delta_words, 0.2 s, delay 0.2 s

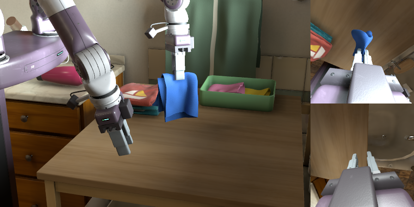R -77 463 981, 27 95 17, -10 21 -97, 30. L 66 390 1310, 3 99 -13, 27 -13 -95, 9. Base. Camera 1383, 0 34 94, 100 1 0

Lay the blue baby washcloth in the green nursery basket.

R right 0 L right 29 up 11 away 37 tipnear 3 ccw 14 tipright 2 close 4 B500500500
